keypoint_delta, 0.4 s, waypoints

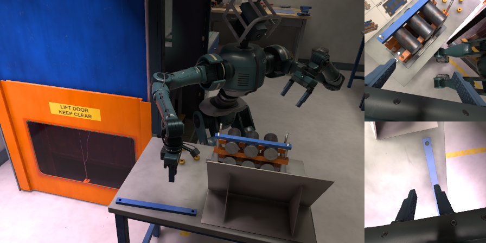R -16 741 891, 0 100 1, -17 1 -99, 35. L 513 573 1245, -48 87 -14, -28 0 96, 110. Base. Camera 1621, 1 49 87, 100 -3 0

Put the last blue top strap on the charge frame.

R471543483500501499499500499 L500501499 B500500500
